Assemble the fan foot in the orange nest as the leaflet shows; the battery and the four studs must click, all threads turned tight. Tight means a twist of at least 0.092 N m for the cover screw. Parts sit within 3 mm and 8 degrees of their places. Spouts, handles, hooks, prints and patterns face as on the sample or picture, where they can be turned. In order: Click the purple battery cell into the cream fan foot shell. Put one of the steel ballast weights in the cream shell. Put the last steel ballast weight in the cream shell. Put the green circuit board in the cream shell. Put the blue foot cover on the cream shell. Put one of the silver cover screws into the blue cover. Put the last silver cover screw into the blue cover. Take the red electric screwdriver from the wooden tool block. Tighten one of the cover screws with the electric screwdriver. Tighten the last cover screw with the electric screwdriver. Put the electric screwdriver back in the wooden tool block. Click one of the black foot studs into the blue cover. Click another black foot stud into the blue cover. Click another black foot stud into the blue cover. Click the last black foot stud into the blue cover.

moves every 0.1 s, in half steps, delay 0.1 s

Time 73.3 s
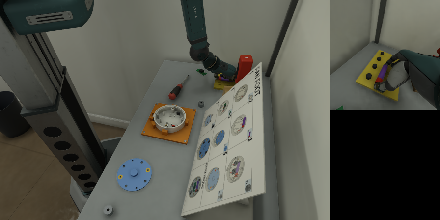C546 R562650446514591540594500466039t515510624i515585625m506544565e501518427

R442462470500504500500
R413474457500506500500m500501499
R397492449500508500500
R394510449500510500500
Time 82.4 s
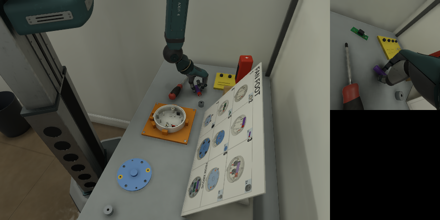C546 R529654432501600494597500523006t516532625i515562626m506544568e502513425

Rt500495500i500505500
Rt500494500i500506500m500500502
Ri500504500m500499503
Rm500500505
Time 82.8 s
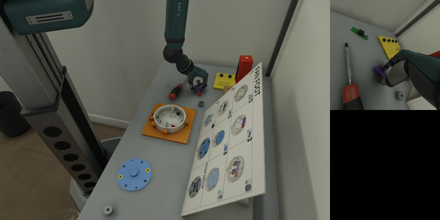C546 R529654432501600494597500522015t516526625i516568626m507544570e502513425

Rt499500500m500499503
Rm500500502
Rm500500502
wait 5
R502488491500502500500t500499500
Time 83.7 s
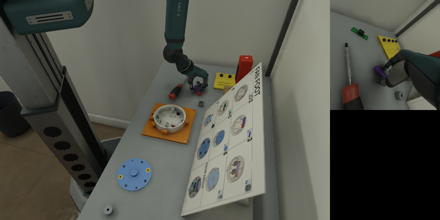C546 R529654432501600494597500522015t515526625i516568626m507543574e502513425

R504478485500504500500
R504482483501506498500
R503498484501506498500
R500512490
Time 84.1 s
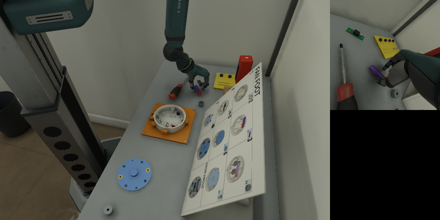C546 R530652429502600494598499519016t515525625i516568626m507543574e502511423

R501520496
R501516498
hold
hold
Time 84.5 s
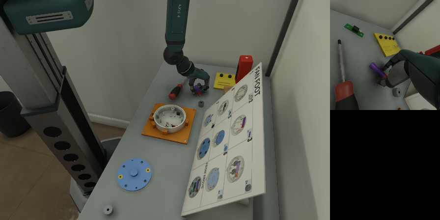C546 R530654428502600494598500518016t515525625i516568626m507543574e502514422

Rt500507500i499494500
hold
Rt500507500i500494500
Rt500507499i501493499
Rt500507499i501493499
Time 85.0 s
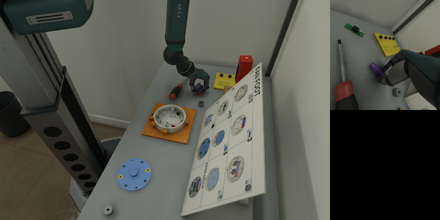C546 R530654428501600494598500518007t515531625i515562626m507543574e502514422

Rt500503499i500498499
Rt501509497i501492497m500500499
Rt502516495i502486495m500500497
Rt502520493i503482493
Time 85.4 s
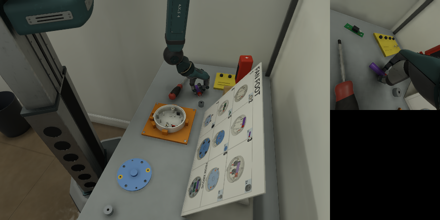C546 R530655428501600494598500518005t515532625i516560625m507543574e502514422

Rm500500497
Rm500500497
Rm500500497
Rm500500497
R500496500
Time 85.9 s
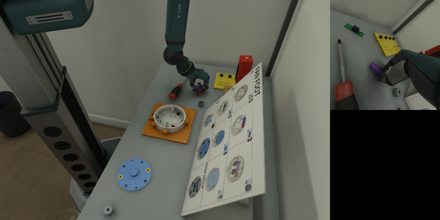C546 R530655428502600494598500518003t515533624i516560625m507544569e502514422

R500482500m500500497
R497466495500502500500
R482454472500508500500m500500497
R463452444500514497500
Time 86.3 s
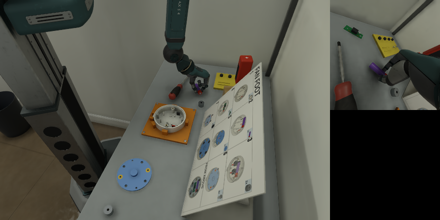C546 R529650427502600494598499518003t515533624i516560625m507544566e502508421

R447456417499520494500m500501497
R436462401499526494500
R430470393499530494500
R430480390498532493500
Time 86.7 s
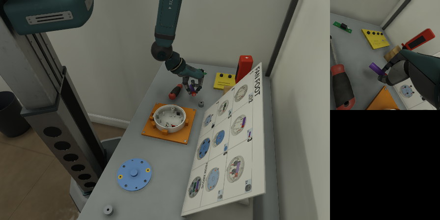C546 R520642413504600494600496505004t515533624i516560625m507544563e502503411

R430488390498534493500
R433496396497534495500
R442506410497530495500
R455516429497524497500
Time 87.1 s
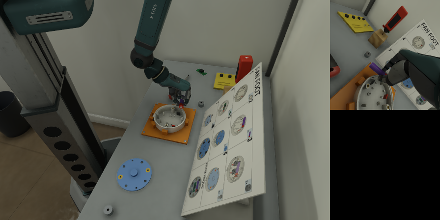C546 R505639390507599492597491479004t515533624i516560625m507545563e498506386

R472526456498514499500
R488528477498508499500
R495520491
R498508496
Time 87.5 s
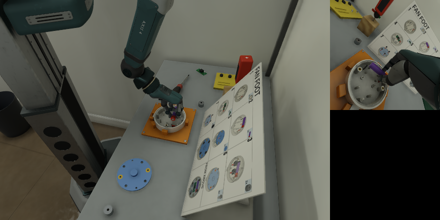C546 R500644382508599490595490470004t515533624i516560625m507545563e496512380

hold
hold
hold
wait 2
R503506503500498500500t504528488i505473488
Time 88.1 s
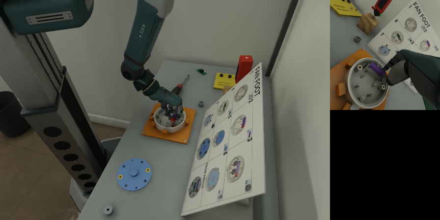C546 R500644381508599490595490469004t515533624i516560625m507545563e496512380

R507516504t506537482i508465481
R506520502t506537481i508464480
R502520501
R500514500
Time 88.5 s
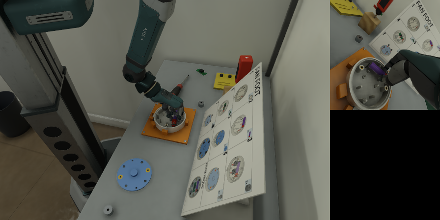C546 R501648382508599490595490470003t515534624i516560625m507545563e496515381

hold
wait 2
R500502500
R500506500
R500508500
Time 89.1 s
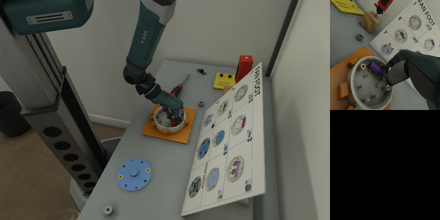C546 R501649382508599490595490470003t515534624i516560625m507545563e496517381

R500510500
R500510500
R500512500
R500516500
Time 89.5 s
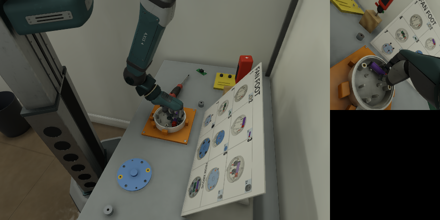C546 R501650382508599490595489470003t515535624i516560625m507545563e496518381

R500516500
R500516500
R500520500
R500522500
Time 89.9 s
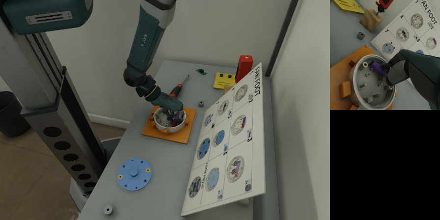C546 R501651382508599490595489470002t515535624i516560625m507545563e496519381

R501522498
hold
hold
R501510498
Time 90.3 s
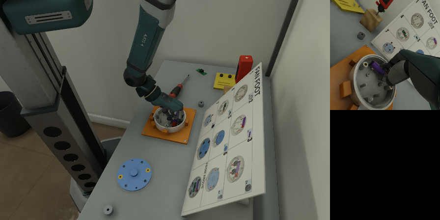C546 R500651382508599490595490470002t515536623i515561625m507545563e496519381

R501502498t504527488i506471486
R501500498t501510497i502489497
R500500500t500499500i500501500
R500500500t500498500i500504500
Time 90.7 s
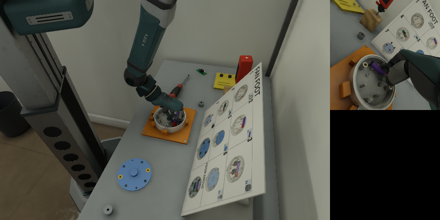C546 R501651382507599490595490470004t515534624i515561626m507545563e496518381

Rt500497500i500504500
hold
R500500500t500498500
R500494500i499500500
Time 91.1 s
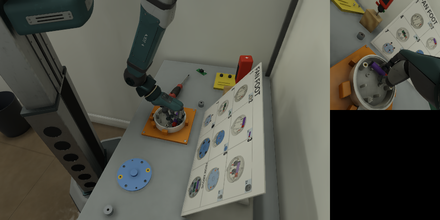C546 R501651382508599490595490470008t515532624i516565626m507545563e496518381

R500484500t499498500
R502474504500498500500t500498500m500500501
R504472508t500503501i501494500m499499512
R504480508t500503501
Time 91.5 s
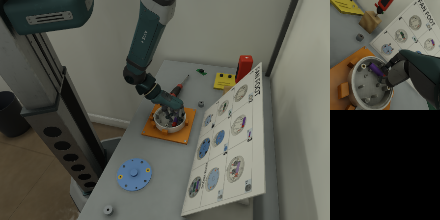C546 R501647382508599490595490471010t515530624i515565626m507544563e496514381

Ri501493500
Rt500505500i501493500
Rt500505500i500494500
Rt500505500i501493500
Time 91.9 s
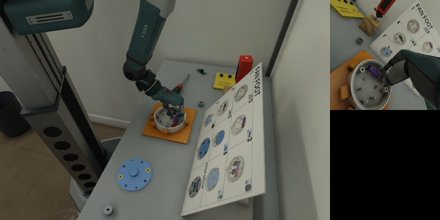C546 R501646383508599490595490471001t515535625i516557626m506544575e497513382

Rt500505500
R500500500500500500500t500505500
R502502507500498500500
R503504513500496500500t501510496i502489496m500500498
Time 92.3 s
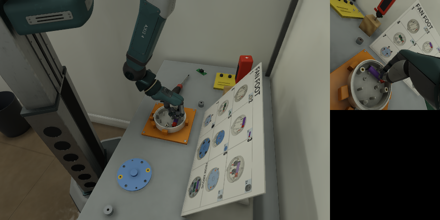C546 R501646383508599490595490471000t515540625i517552626m506544575e497513382

R504506511t502523490i504475489m500500497
R502506504t502516493i503482492m500500497
R500508500t501507497i501491497m500500497
R500510500t501502499i500498499m500500497
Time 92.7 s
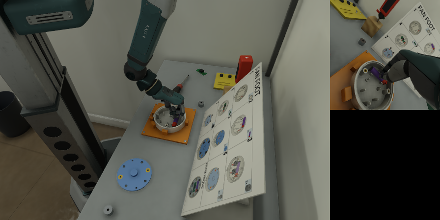C546 R502647385508599491596490473000t514541624i517550625m506544572e497514383

R500510500i501498499m500500497
R500510500t502509497i502493497m500500497
R500510500t502515495i502489496
R499512502t505535482i506468480
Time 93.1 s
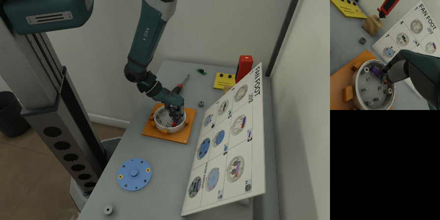C546 R502648385508599490596489473000t514539624i518548625m506544568e497516383

R499516502t504531485i505473484m500500498
R499520502t504525489i504477488
R497522500t504521492i503482491
R497524500t504515495i503486494m500500501
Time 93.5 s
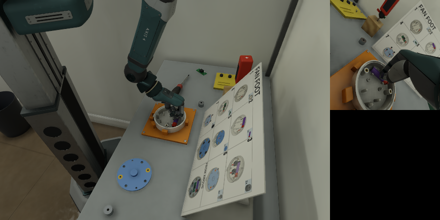C546 R502648385509599491596488473000t512541624i517548625m506544566e497516384

Rt503510498i501491497
R497522500t503508498i501493497m500500503
R498510499m500500503
R498498499
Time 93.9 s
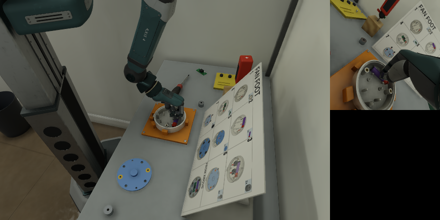C546 R502648385509599491596489473000t513541624i517550625m506544568e497516384

R498496499m500500502
Ri501493498
Rt503509497i502492497
Rt503510497i502490497
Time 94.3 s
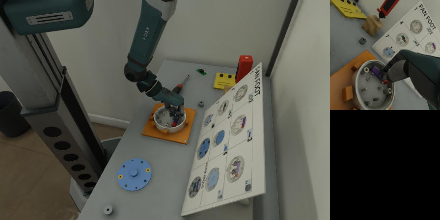C546 R502648385508599491596490473000t513541624i517551625m506544570e497515383

R500496500t503511496i502489496m500500499
R500482500t503512496i501488496
R498466496500502500500
R486456476504512501500t502504498i500496498m500500501
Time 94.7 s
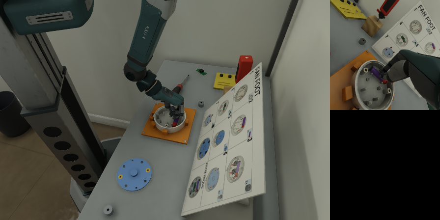C546 R502645385508599491596490473000t513541624i517550625m506544570e497511383

R468454451507526501500t503491500i499512501m500500503
R450462420510540500500t502483500i498522502m500500504
R438472399512550502500t502483500i499519500m500500504
R430482390513556500500i499514499m500500502
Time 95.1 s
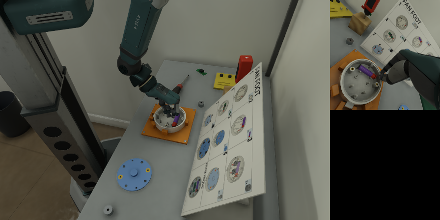C546 R496637376506600494590491457002t515534624i516558626m506544572e492504374

R427488388513558500500
R427496388514558499500
R425504386513556497500
R426510385511556496500
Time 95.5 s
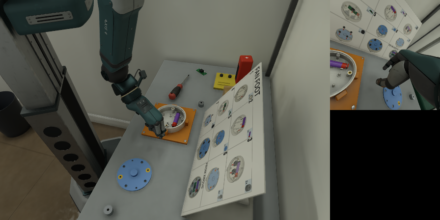C546 R481635352506600503562498422020t515522624i515572625m506544574e472498349

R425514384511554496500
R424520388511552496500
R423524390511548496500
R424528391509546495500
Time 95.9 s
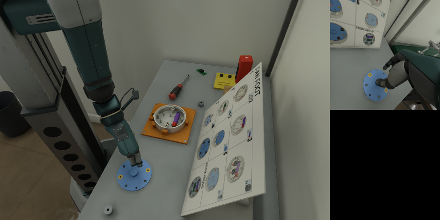C546 R468637332511599507533503406021t515522624i515572625m506544574e458498340

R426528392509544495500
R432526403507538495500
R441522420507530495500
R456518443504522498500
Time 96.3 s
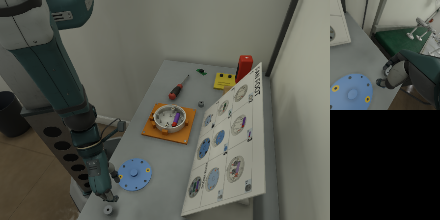C546 R455643311517598510503510401021t515522624i515572625m506544574e442501332

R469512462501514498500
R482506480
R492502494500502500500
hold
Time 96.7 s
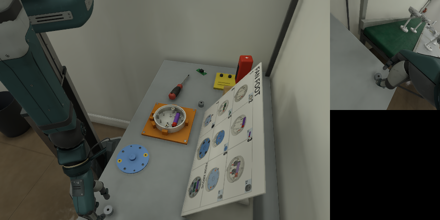C546 R449646302520597510492512401021t515522624i515572625m506544574e436504330

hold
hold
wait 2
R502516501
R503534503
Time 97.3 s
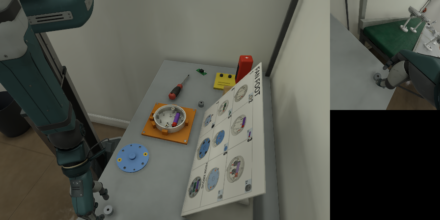C546 R448646302520597510492512401021t515522624i515572625m506544574e436505330

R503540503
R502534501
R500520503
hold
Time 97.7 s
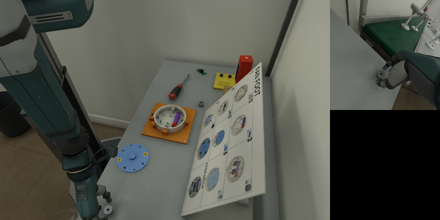C546 R449653302520597510492512401021t515522624i515572625m506544574e436511330

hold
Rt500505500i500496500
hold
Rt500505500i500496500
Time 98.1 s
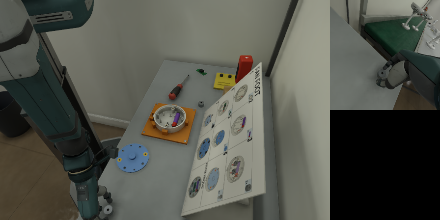C546 R449654303520597510492512401018t515524624i515570625m506544574e436511330

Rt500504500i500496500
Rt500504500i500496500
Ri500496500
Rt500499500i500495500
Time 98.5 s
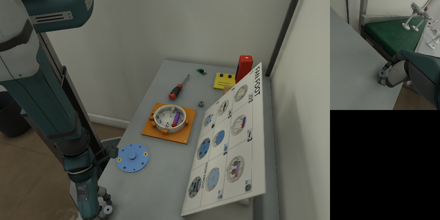C546 R449654303520597510492512401011t515528624i516566626m506543574e436511330

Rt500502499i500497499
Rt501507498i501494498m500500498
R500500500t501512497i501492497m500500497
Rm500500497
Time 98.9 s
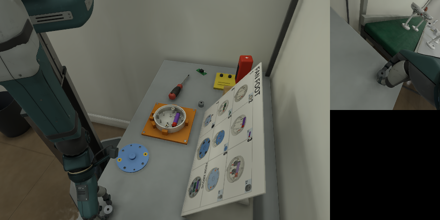C546 R449654303520597510492512401010t515529624i516564625m506544573e436511330

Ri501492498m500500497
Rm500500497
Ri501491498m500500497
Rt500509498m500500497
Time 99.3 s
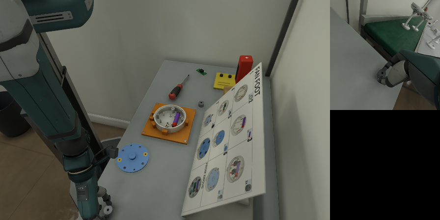C546 R449654303520597510492512401009t516530624i516565625m506544569e436511330

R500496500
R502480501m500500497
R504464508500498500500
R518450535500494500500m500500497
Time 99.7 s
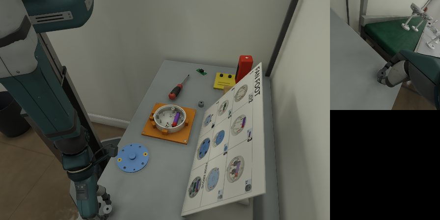C546 R449650303520597510493512401009t515530624i515565625m506544566e436508330

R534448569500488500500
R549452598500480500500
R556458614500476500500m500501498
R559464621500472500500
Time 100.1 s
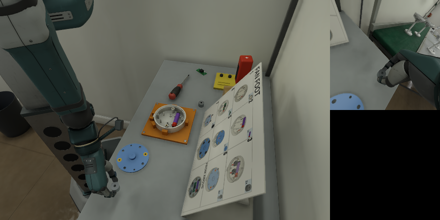C546 R457640321519597512505512401009t515530624i515565625m506544563e446498334

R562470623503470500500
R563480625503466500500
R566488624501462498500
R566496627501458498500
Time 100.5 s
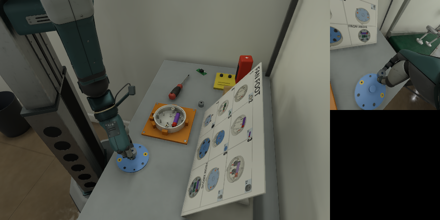C546 R469635346515597517528512405010t515530624i515565625m506545562e463496343

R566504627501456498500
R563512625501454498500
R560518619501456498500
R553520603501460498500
